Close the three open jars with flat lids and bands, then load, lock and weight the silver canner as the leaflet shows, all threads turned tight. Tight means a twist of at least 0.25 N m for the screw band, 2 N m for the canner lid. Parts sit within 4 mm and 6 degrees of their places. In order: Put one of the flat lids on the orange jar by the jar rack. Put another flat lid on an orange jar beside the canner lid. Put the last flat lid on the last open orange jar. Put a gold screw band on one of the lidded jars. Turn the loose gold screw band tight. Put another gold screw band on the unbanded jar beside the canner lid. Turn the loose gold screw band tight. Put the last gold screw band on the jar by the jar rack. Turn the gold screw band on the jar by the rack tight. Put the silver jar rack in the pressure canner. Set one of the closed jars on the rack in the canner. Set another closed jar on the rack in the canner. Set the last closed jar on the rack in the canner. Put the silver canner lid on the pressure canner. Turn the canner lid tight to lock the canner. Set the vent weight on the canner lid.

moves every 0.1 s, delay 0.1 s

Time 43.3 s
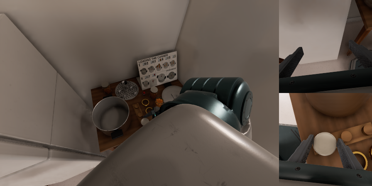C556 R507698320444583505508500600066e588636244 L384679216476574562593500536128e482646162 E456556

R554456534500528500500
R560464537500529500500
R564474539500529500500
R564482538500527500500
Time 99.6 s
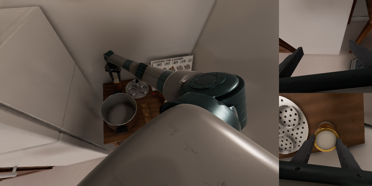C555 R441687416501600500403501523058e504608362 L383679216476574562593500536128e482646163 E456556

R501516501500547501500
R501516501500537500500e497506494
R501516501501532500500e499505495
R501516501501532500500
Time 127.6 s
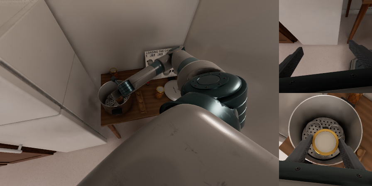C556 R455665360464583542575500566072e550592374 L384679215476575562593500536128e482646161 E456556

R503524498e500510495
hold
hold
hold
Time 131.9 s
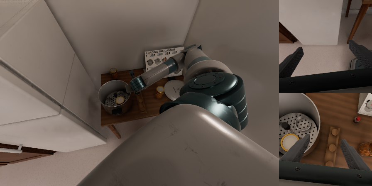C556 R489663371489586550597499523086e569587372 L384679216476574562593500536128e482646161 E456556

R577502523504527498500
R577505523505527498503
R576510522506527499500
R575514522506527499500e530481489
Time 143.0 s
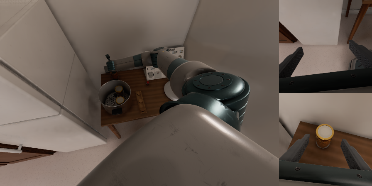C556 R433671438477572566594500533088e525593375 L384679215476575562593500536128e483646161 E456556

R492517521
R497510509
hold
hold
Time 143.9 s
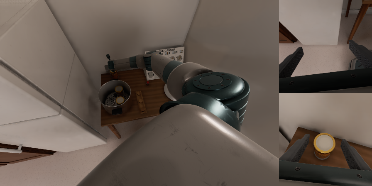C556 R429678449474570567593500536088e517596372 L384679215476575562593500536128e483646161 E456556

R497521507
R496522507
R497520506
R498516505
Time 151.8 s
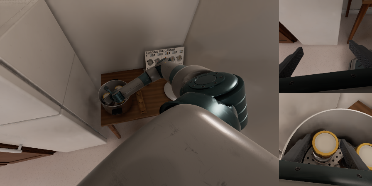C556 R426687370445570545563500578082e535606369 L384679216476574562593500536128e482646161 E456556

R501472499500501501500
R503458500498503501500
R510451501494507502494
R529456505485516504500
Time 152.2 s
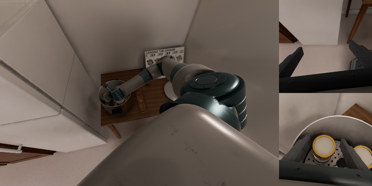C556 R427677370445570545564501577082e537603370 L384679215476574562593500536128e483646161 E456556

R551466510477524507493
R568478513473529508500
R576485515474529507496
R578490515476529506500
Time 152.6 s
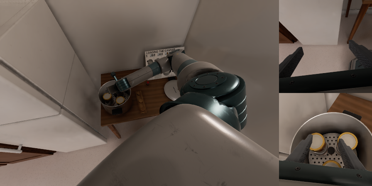C556 R443666373451577540581523554068e551595374 L384679215476574562593500536128e483646161 E456556

R578494515478528505497
R578496515479529505500
R578497516480528504496
R579498515481528503500
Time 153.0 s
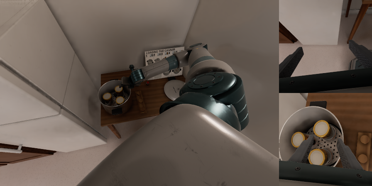C556 R473664380459585533591540511061e580581370 L384679216476574562593500536128e482646161 E456556

R579499515481528503496
R579500515482529502500
R579502515483530502496
R578503515484530501500
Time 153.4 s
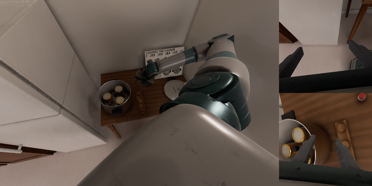C556 R499665385466590527587541472053e598567364 L384679216476574562593500536128e482646161 E456556

R578504515484530501496
R578505515485529500500
R578505515486530499496
R578507515486530499500
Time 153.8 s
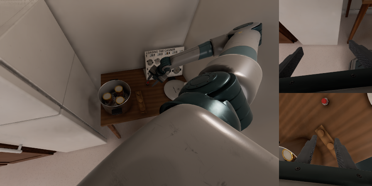C556 R522667390473594521573534441045e606556359 L384679216476574562593500536128e482646161 E456556

R578508515487531498497
R578510515488531498500
R578512515488532497500
R578514515489533497500e507492493
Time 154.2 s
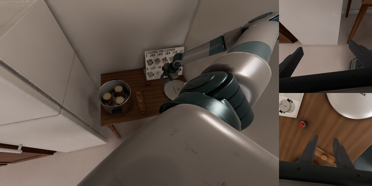C556 R548670396481597515547522414042e612546354 L383679216476574562593500536128e482646161 E456556

R576517514489533496500e505498495
R575521514490534495500
R573526513491534494500
R569533512492535494500
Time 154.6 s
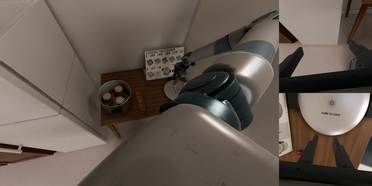C556 R574677401490599507511508401042e614545352 L383679216476574562593500536128e481646161 E456556

R561538511492534493500
R544539508494528494500
R527534504496521495500
R512522500
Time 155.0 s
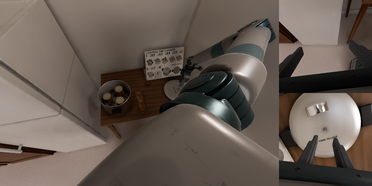C556 R593689405498600500474500403042e610553355 L383679215476574562593500536128e481646161 E456556

R504510499500505498500
hold
hold
hold
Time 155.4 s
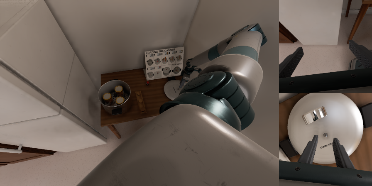C556 R595694405500600500467500406042e608557357 L383679215476574562593500536128e481646161 E456556

hold
hold
hold
R499499499
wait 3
R498509499
R497518499
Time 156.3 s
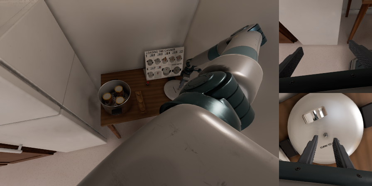C556 R595694405500600500467500406042e608558357 L383679215476575562593500536128e481646161 E456556

R497526499
R498526499
R498523499
R499519499
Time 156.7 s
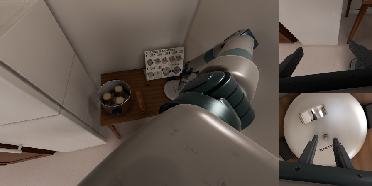C556 R594701405500600500467499406042e605564358 L383679215476575562593500536128e481646161 E456556

R500511499
R500505499
hold
R500499499501500499460
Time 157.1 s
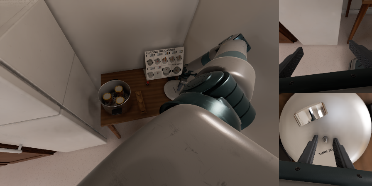C556 R594707405500600500467500406042e603568359 L383679215476575562593500536128e481646161 E456556

R500499499500500499460
R500498499500500500470
R500498499500500500500
hold
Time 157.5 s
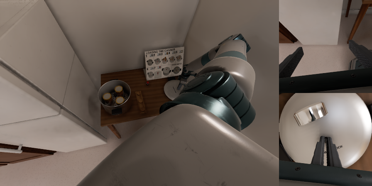C556 R594707405500600500467500405007e603568359 L383679215476575562593500536128e481646161 E456556

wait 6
R500491499
R500485499
R500479499
R500477499
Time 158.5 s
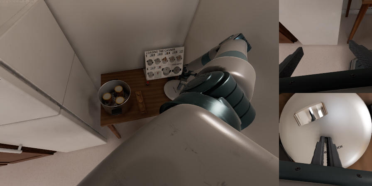C556 R594706405500600500468500405008e603567359 L383679215476575562593500536128e481646160 E456556

R500480498
hold
hold
R500495499
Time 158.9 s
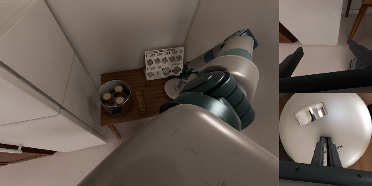C556 R594700405500600500467500405008e605563358 L383679215476575562593500536128e481646161 E456556

hold
R500495499
R499487499500501500500
R498474499500503500500
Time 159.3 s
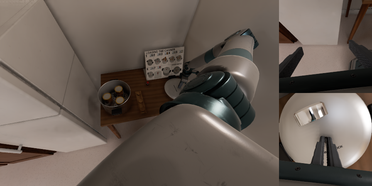C556 R594700405500600500467500405008e605563358 L383679215476575562593500536128e481646160 E456556

R494459498501507499500
R487447496501513499500
R476444493500517500500
R468446491500521501500
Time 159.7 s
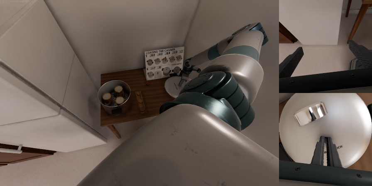C556 R592690404501600500461501408008e609555356 L383679215476575562593500536128e481646160 E456556

R460453490500522501500
R456459489500523500500
R452464488500523500500
R450468488500524501500
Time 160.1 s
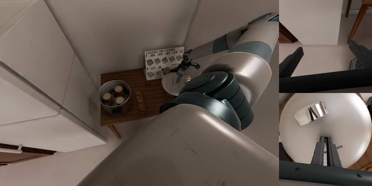C556 R581675402501600500439501421008e613546353 L383679215476575562593500536128e481646161 E456556

R448472488500524501500
R448475487500524501500
R446477487500523500500
R445479487500523500500
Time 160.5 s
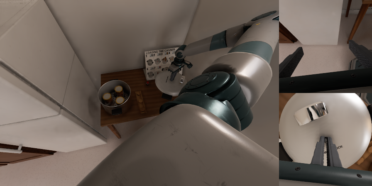C556 R564666398501600500419501441008e612546353 L383679215476575562593500536128e481646161 E456556

R445481486500523501500
R444482486500524501500
R444484486500524501500
R443485486500524501500
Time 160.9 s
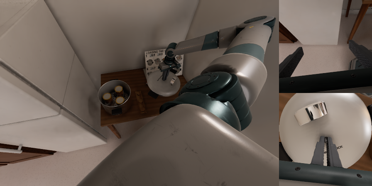C556 R546660394501600500406501465008e608551357 L383679215476575562593500536128e481646160 E456556

R443486486500523501500
R442487485500523501500e470524520
R442488486500523500500
R441489486500524500500
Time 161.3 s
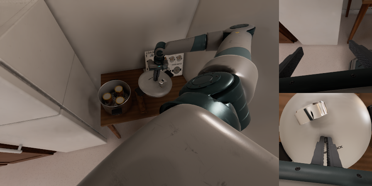C556 R527657390501600499400501492008e601560363 L383679215476575562593500536128e482646160 E456556

R441490485500524500500
R441491485501524501500
R441492485501523501500
R441493485500523501500
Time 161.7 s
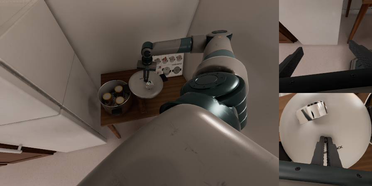C556 R507655386501600499402501520008e587569370 L384679215476575562593500536128e482646160 E456556

R441494485500523501500
R441494486500523501500e447521514
R441495485500523501500
R441495485500523501500
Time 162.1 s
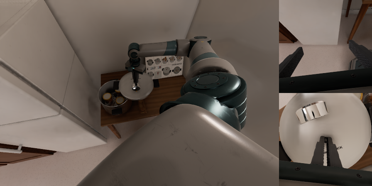C556 R487654381500600499411501546008e571577375 L384679215476575562593500536128e482646160 E456556

R441497485500523501500
R442498486500523501500
R442500485500523500500
R443501485500524500500
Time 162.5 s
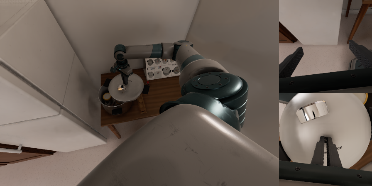C556 R465654376500600499430501571008e548586377 L384679215476575562593500536128e483646160 E456556

R447502486501522500500
R454503488501519501500e454512495
R468502491500514501500e467507496
R483500494500508501500e481503498
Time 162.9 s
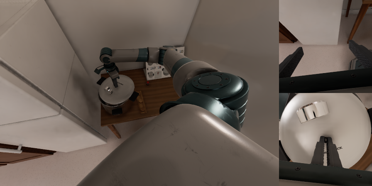C556 R450656373500600499448501585008e535591376 L384679215476575562593500536128e483646160 E456556

Re492501499
hold
hold
R500496499
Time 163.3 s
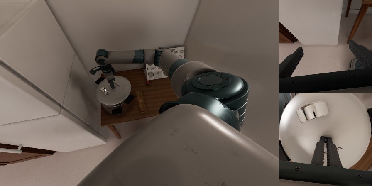C556 R445657372500600499454500589008e530592375 L384679215476575562593500536128e483646160 E456556

R500496499500500500500
hold
R499496497501499499500
R497498496502497498500
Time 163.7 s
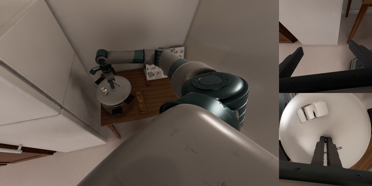C556 R445658372500600499454500589008e530592375 L384679215476575562593500536128e483646160 E456556

R494500494503495498500
R493501493503495497500
R495502493503496498500
R498504495
